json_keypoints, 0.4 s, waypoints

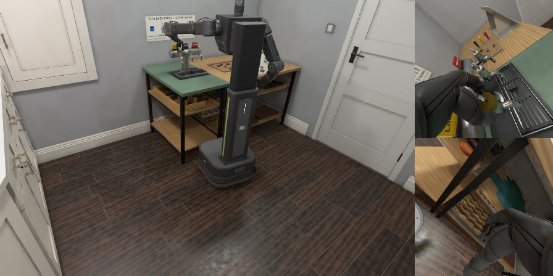R 164 -299 601, -7 -18 -98, 99 13 -10, 81, tips 13 -10 103, 18 89 104, 3 90 105, -11 90 102, -24 88 86. L 619 204 991, -1 -1 -100, -33 94 -1, 39, tips 13 -13 104, 20 -65 105, 5 -65 106, -8 -34 52, -18 -34 46. Base. Camera -1463 990 1515, 74 -39 -55, -44 -90 5
{"right": {"points": [172.6, -276.8, 718.4, 114.4, -305.7, 605.7, 213.6, -292.2, 595.9], "thumb": [12.6, -10.4, 103.3], "index": [17.7, 89.0, 104.2], "middle": [3.4, 89.7, 105.3], "ring": [-10.5, 90.0, 102.2], "little": [-23.6, 87.9, 85.7]}, "left": {"points": [619.6, 205.4, 1111.3, 609.1, 232.3, 991.1, 628.8, 176.6, 991.5], "thumb": [13.1, -13.2, 104.5], "index": [20.0, -65.0, 105.5], "middle": [4.8, -64.7, 105.8], "ring": [-8.5, -33.8, 51.9], "little": [-18.3, -33.5, 45.9]}, "base": [0.0, 0.0, 0.000]}

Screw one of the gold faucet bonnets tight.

{"right": {"points": [172.3, -276.7, 718.5, 114.2, -305.7, 605.7, 213.4, -292.2, 596.0], "thumb": [12.5, -10.3, 103.3], "index": [17.8, 89.0, 104.3], "middle": [3.3, 89.6, 105.3], "ring": [-10.6, 89.9, 102.2], "little": [-23.7, 87.8, 85.8]}, "left": {"points": [619.2, 205.5, 1110.6, 591.6, 218.1, 990.9, 644.3, 193.3, 990.3], "thumb": [13.0, -13.4, 104.5], "index": [19.5, -64.9, 105.5], "middle": [5.2, -64.5, 105.8], "ring": [-8.5, -33.8, 55.0], "little": [-17.4, -32.6, 49.4]}, "base": [0.1, 0.0, 0.000]}
